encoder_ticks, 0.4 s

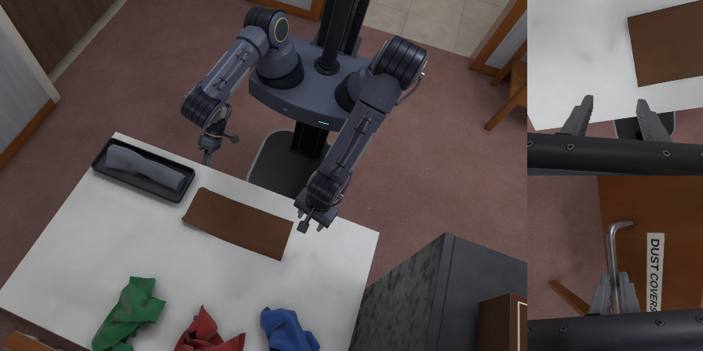R joints 14 94 -36 115 -18 -81 -82, 364 -311 684, 70 0 -71, 71 0 70, 10. L joints -22 52 -20 88 -6 45 -1, 524 125 927, 0 0 -100, -27 -96 0, 55. Torso joints 589. Base. Camera 958 98 1940, -45 -13 -88, -36 93 5
2205,3113,1643,3362,1844,1123,1113,10,1794,2638,1824,3050,1976,2563,2032,55,589,0,0,2048

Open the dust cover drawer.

2215,3122,1639,3375,1840,1098,1107,0,1794,2638,1824,3050,1976,2563,2032,55,589,0,0,2048
